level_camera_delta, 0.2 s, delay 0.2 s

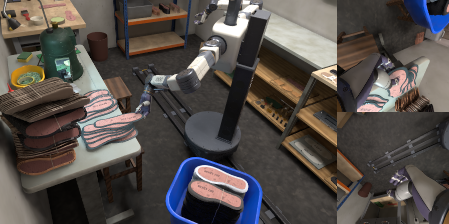R 290 822 2206, -73 31 61, 24 95 -20, 20, tips 15 29 124, 21 65 125, 4 64 125, -12 65 121, -27 68 109. L -110 939 1056, -54 2 -84, -19 -98 10, 23, tips 15 -27 124, 21 -63 126, 4 -66 125, -12 -64 122, -28 -68 109. Base. Camera 1706, 4 65 76, 100 -6 0

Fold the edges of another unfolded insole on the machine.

R500500500500500500501t500500500m500500500r500500500l499499501 L496500495500500500486t500493500i500510500m500508500r500510500l500508500 B500500500
